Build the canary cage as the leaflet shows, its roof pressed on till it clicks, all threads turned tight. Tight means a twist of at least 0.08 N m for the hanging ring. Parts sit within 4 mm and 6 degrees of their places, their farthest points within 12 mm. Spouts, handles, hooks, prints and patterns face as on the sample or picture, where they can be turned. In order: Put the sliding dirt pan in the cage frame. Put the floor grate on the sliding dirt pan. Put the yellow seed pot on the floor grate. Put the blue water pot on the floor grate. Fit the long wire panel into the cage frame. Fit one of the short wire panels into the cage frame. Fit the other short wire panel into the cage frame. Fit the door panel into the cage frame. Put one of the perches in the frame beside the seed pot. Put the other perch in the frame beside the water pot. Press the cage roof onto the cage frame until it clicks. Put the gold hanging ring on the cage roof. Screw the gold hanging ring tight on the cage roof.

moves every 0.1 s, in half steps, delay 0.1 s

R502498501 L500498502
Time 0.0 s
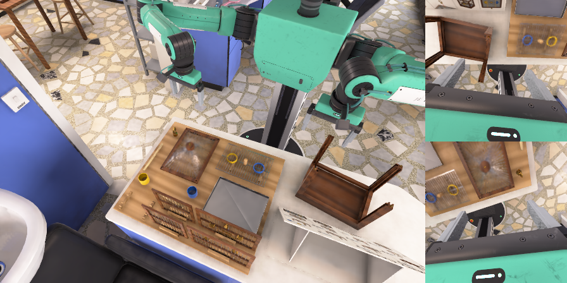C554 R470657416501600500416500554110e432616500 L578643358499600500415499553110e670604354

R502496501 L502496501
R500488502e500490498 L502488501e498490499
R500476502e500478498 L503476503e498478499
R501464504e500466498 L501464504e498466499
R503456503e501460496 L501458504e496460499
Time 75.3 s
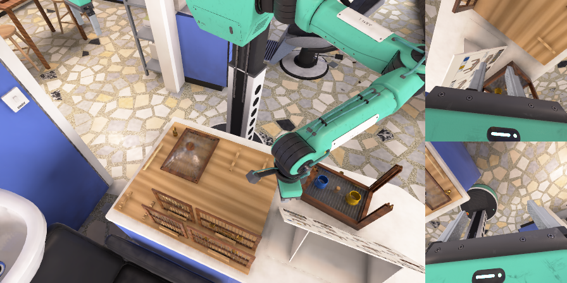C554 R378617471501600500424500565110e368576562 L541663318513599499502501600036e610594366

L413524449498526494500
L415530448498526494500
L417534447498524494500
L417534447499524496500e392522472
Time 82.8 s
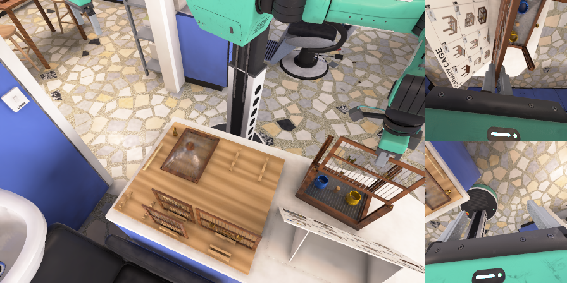C554 R378617471501600500424500565110e368576562 L606637331517598488555501583005e651584413

L501508504
L499508503
L499508503
L501506502
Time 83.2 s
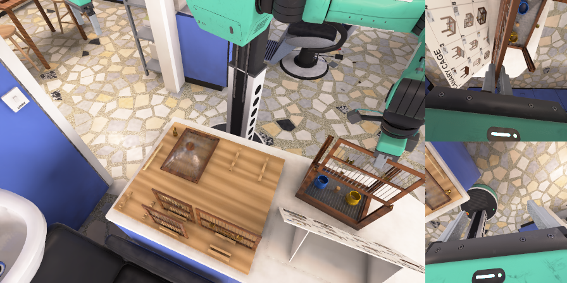C554 R378617471501600500424500565110e368576562 L606639331517598488555501583005e651584413

L501506504
L500506504
hold
L501500502
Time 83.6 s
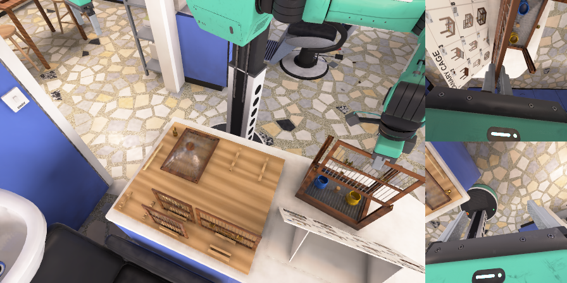C554 R378617471501600500424500565110e368576562 L606641331517598488555501583005e651583413

L501498502
hold
L500500504
L499514503
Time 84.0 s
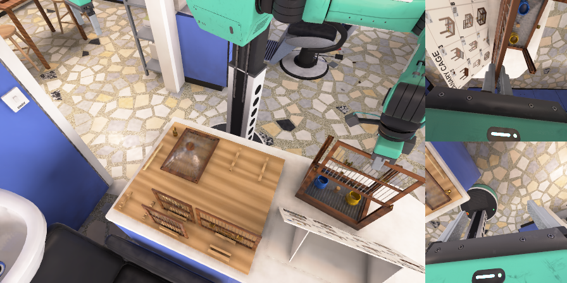C554 R378617471501600500424500565110e368576562 L606642331517598488555501583005e651583413

L501528502
L501538502502502499500
L501544502e495508487
L499556503
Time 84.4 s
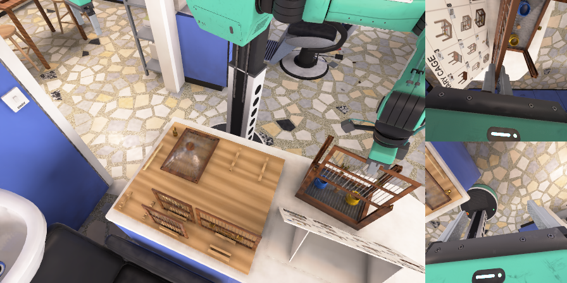C554 R378617471501600500424500565110e368576562 L606650331517598489556500583005e651584412

L500564504
L500568504
L501570504
L501572502
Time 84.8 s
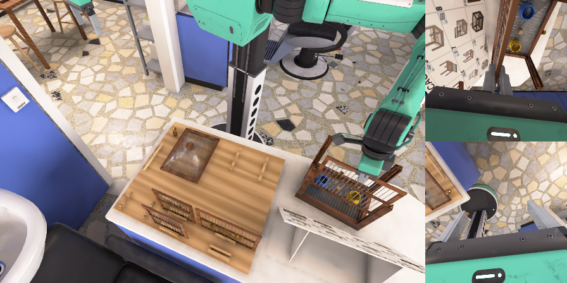C554 R378617471501600500424500565110e368576562 L606665331517598489556500583005e649583409

L501570502
L500566504e487506473
L500558504e489510477
L499540503
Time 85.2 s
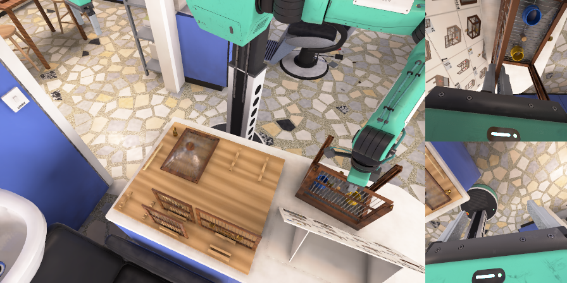C554 R378617471501600500424500565110e368575562 L606680331517598488556500583005e647584404

L500524504
L501516504
L501512504
L499506503
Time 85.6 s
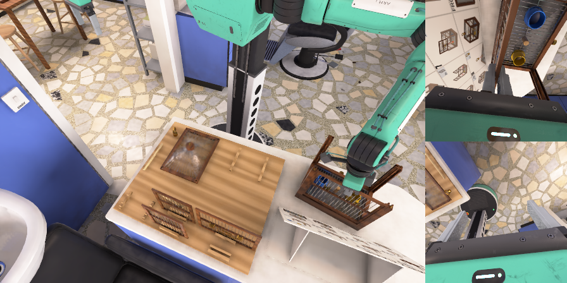C554 R378617471501600500424500565110e368575562 L606684331517598488556500583005e645584402

hold
hold
L501500502500500500525
L501494502
L501476504
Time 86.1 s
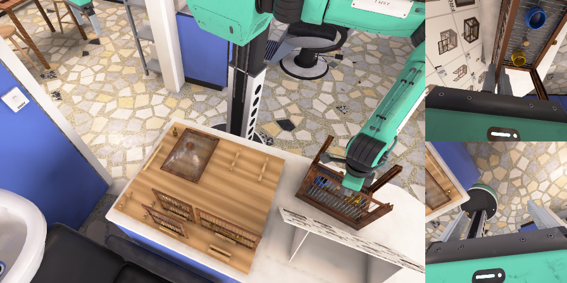C554 R378617471501600500424500565110e368576562 L606684331517598488556500583018e645584402

L497454503500500500507
L484436502
L462430502501498502500
L432448501
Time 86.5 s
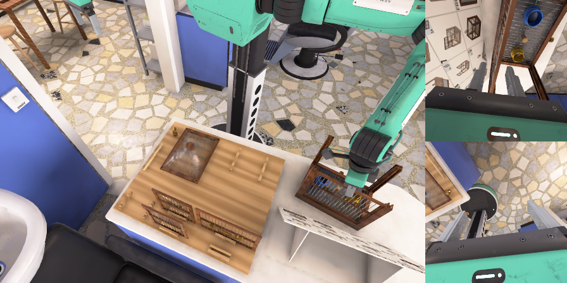C554 R378617471501600500424500565110e368576562 L603674331517598488556500583036e647583404

L408474500501498502500
L396494498503496501500
L394500499503496503500
L395504501501496504500
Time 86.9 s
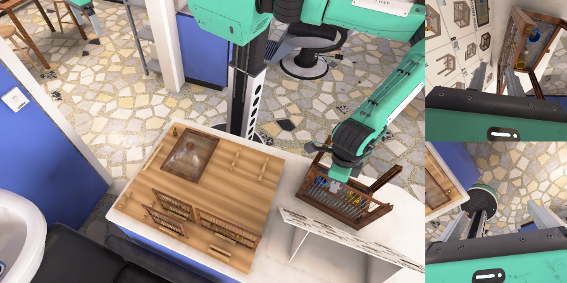C554 R378617471501600500424500565110e368575562 L583669330516598490554500584036e639585392

L395504501501496504500
L393504502501496504500
L394506499501496502500
L394506499501496502500e428510432
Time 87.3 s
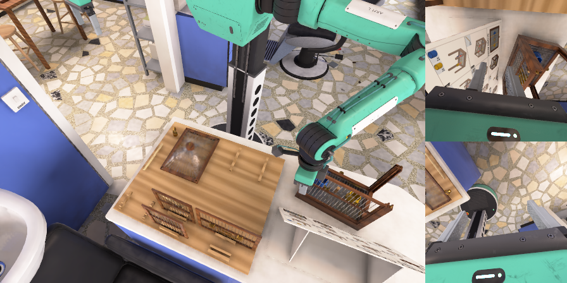C554 R378617471501600500424500565110e368576562 L560671330514599492551500586036e627588378

L394506499501496504500e424506438
L394504499500496504500e421504441
L393506502e416512445
L392504500501498504500e411516449
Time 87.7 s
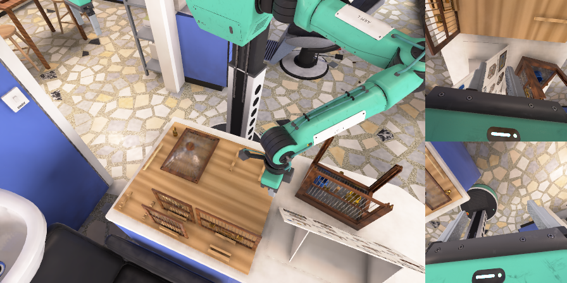C554 R378617471501600500424500565110e368576562 L537673329512599493548501587036e610590366

L395506501501496504500e411510454
L397506500501496504500e408510459
L394506499501496504500
L394506499501496504500
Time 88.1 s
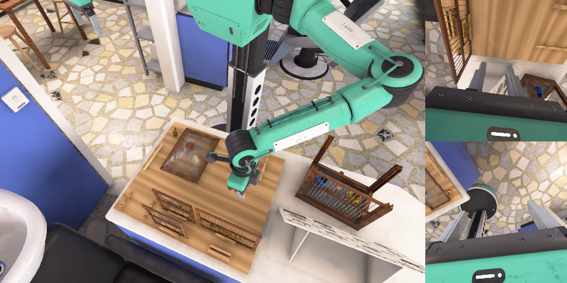C554 R378617471501600500424500565110e368576562 L511674328510599495546500589036e591593357

L394506499499496503500
L395506501499496503500
L395506501500496504500
L394504499e395510490
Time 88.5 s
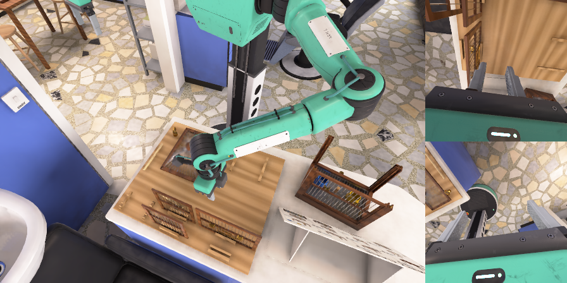C554 R378617471501600500424500565110e368576563 L491676328509599495543500590036e570596353

L396504498501498504500e393510495
L402504498501496504500e399512501
L412506501
L435506500499498503500
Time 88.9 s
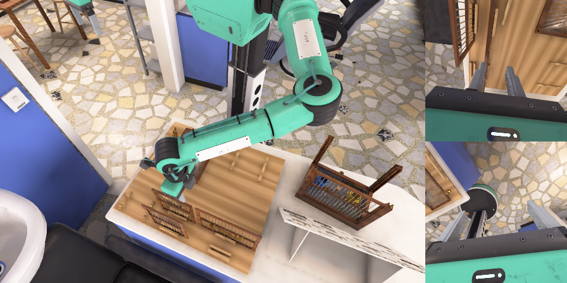C554 R378617471501600500424500565110e368576563 L468677327507600497541500591036e549598352

L460506501
L483504500
L498500501
hold
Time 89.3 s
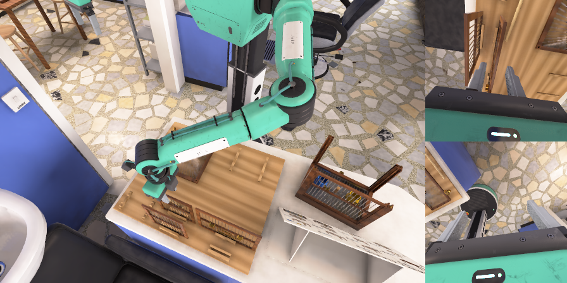C554 R378617471501600500424501565110e368576563 L460679327507600496540501592036e544600353

hold
hold
hold
L504498500
hold
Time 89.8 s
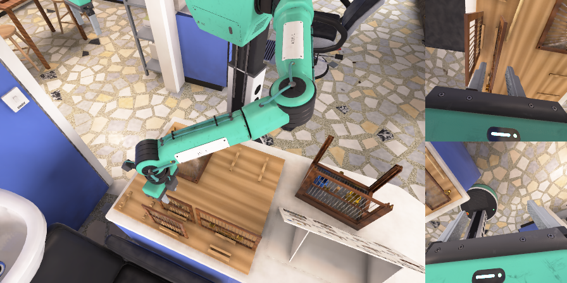C554 R378617471501600500424501565110e368576563 L460679327506600496540501591036e544600353

L504498500
hold
hold
L503518501
L503536501
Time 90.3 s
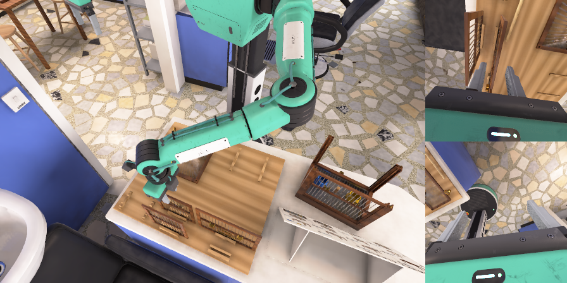C554 R378617471501600500424500565110e368576563 L460680327506600496540501591036e544600353

L503546501
L503542501
L503536503
L501524504
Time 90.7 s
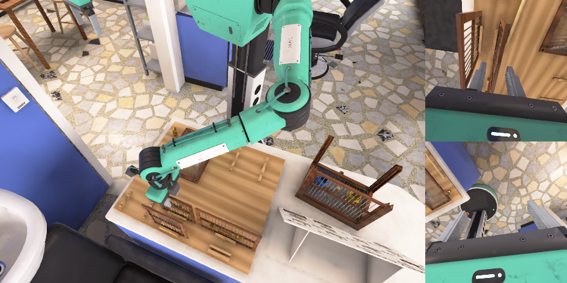C554 R378617471501600500424500565110e368576563 L461689327506600496540501591036e542605355

L503512501
hold
hold
L503498501500500500464
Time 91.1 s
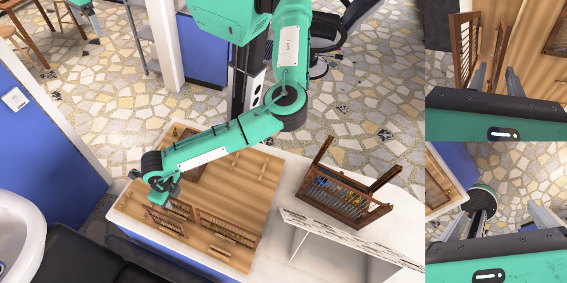C554 R378617471501600500424500565110e368576563 L461691327506600496540501591036e542606355

hold
hold
hold
hold
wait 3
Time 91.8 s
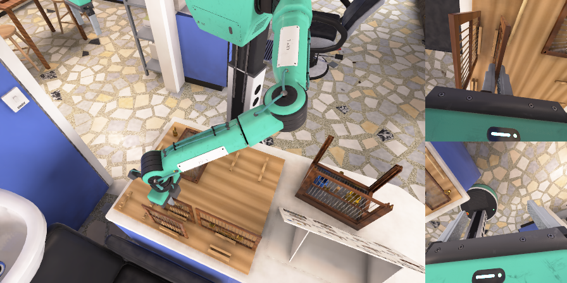C554 R378617471501600500424500565110e368576563 L461691327506600496540501591005e542606355

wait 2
L503476501e495484498
L503452501
L503434501
L503428503
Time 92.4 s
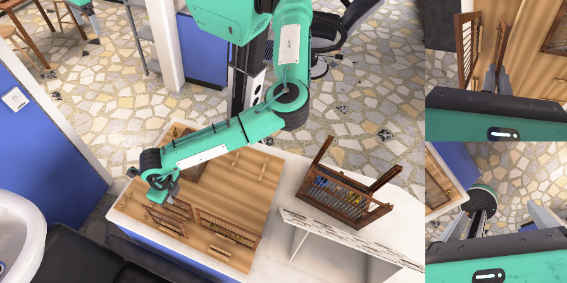C554 R378617471501600500424500565110e368575563 L460685327506600496540501591005e543602354

L503410501
R503498501 L503396501e506452493
L503390501e507450495
L504388500e507452497
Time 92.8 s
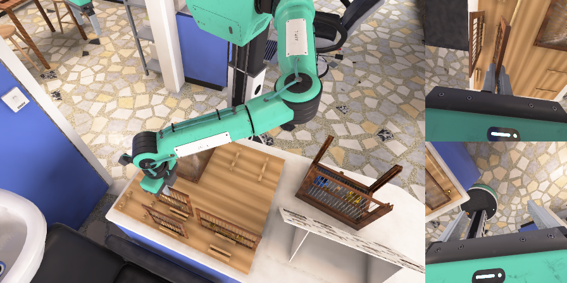C554 R378617471501600500424500565110e368575563 L461665327506600496540501591005e547592352

L513392501500496500500e514452497
L531400503500492500500e525454497
L562426504500488500500
L588454504500482500500
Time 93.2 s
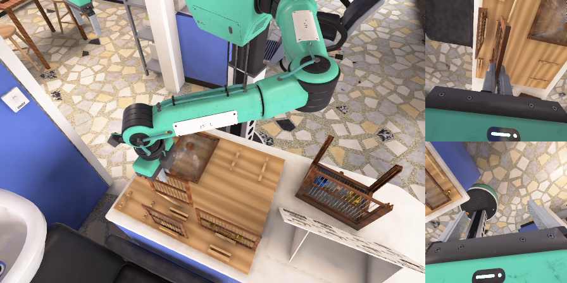C554 R378617471501600500424501565110e368575563 L465643327506600496537501593005e555582351

L607478503502476499500
L613486503502476499500
L614490504501476502500
L613492507500476500500e598494519
